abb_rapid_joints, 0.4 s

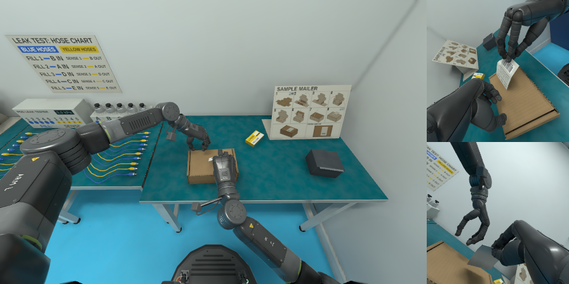R joints 2 13 -49 114 -70 -47 69, 439 -15 181, 83 5 -56, 55 11 83, 0, tips 14 40 124, 21 49 125, 4 53 125, -13 47 122, -28 49 109. L joints 76 28 -88 72 106 -56 -50, 525 68 139, 0 3 -100, -10 99 3, 30, tips 15 -24 124, 21 -69 126, 4 -70 126, -13 -70 122, -28 -72 109. Torso joints 336. Base. Head 0 47. Camera 77 1 676, 67 0 -74, 0 -100 0
T_ROB_R: MoveAbsJ [2.2,13.2,-48.6,114.3,-69.9,-46.7,69.0], vmax, fine, tool0;
T_ROB_R: g_MoveTo 0.0;
T_ROB_R: Set_thumb [14.5,40.1,124.2];
T_ROB_R: Set_index [21.1,48.8,125.0];
T_ROB_R: Set_middle [3.7,52.9,125.1];
T_ROB_R: Set_ring [-12.7,47.1,121.6];
T_ROB_R: Set_little [-27.9,48.8,109.4];
T_ROB_L: MoveAbsJ [75.7,28.1,-88.1,71.7,105.6,-55.6,-50.4], vmax, fine, tool0;
T_ROB_L: g_MoveTo 29.9;
T_ROB_L: Set_thumb [14.7,-24.4,124.1];
T_ROB_L: Set_index [20.5,-69.0,125.6];
T_ROB_L: Set_middle [3.9,-69.5,125.8];
T_ROB_L: Set_ring [-12.6,-70.3,122.0];
T_ROB_L: Set_little [-27.5,-72.3,109.2];
Set_torso [335.9];
Set_base [0.0,0.0,0.0];
Set_head [0.0,47.0];

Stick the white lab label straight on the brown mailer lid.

T_ROB_R: MoveAbsJ [10.0,11.0,-46.4,107.4,-62.7,-45.0,67.1], vmax, fine, tool0;
T_ROB_R: Set_thumb [17.7,62.4,115.2];
T_ROB_R: Set_index [20.1,39.9,121.1];
T_ROB_R: Set_middle [4.1,47.2,122.7];
T_ROB_R: Set_ring [-12.6,47.3,121.4];
T_ROB_R: Set_little [-28.0,49.0,109.3];
T_ROB_L: MoveAbsJ [75.7,28.0,-88.0,71.4,105.6,-55.6,-50.6], vmax, fine, tool0;
T_ROB_L: g_MoveTo 30.1;
T_ROB_L: Set_thumb [14.6,-24.4,124.1];
T_ROB_L: Set_middle [3.9,-69.8,126.5];
T_ROB_L: Set_little [-27.4,-72.7,109.6];
Set_base [0.1,-0.1,0.0];
